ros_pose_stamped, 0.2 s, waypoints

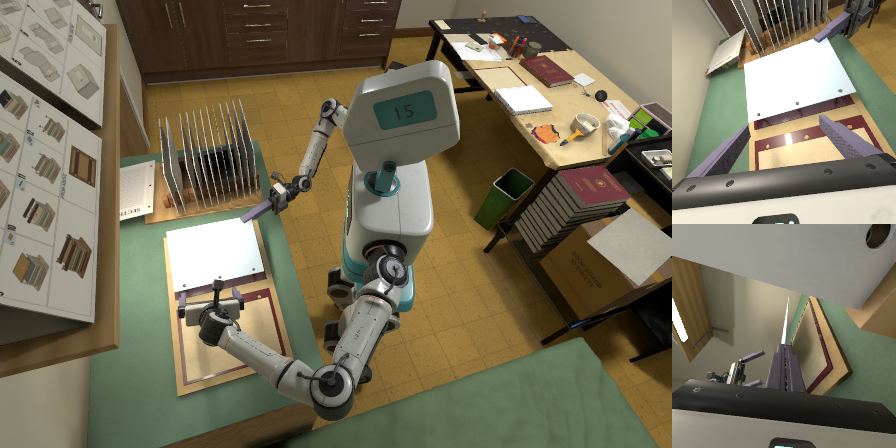R 481 -74 82, 70 72 -5, 4 -12 -99, 1. L 521 235 123, 32 -63 -71, -94 -30 -16, 128. Base. Camera 249 690 1151, -7 -59 -80, -99 -5 12
right_pose: {position: {x: 0.4805, y: -0.0742, z: 0.0821}, orientation: {x: -0.687, y: 0.235, z: -0.294, w: 0.622}}
right_gripper: {position: 0.0005}
left_pose: {position: {x: 0.5209, y: 0.2352, z: 0.1226}, orientation: {x: 0.730, y: -0.568, z: 0.345, w: 0.161}}
left_gripper: {position: 0.1280}
base: {forward: 0.0000, left: 0.0000, turn_left: 0.000}

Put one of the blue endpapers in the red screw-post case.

right_pose: {position: {x: 0.4806, y: -0.0757, z: 0.0801}, orientation: {x: -0.686, y: 0.234, z: -0.295, w: 0.623}}
right_gripper: {position: 0.0000}
left_pose: {position: {x: 0.5207, y: 0.2354, z: 0.1228}, orientation: {x: 0.731, y: -0.567, z: 0.344, w: 0.162}}
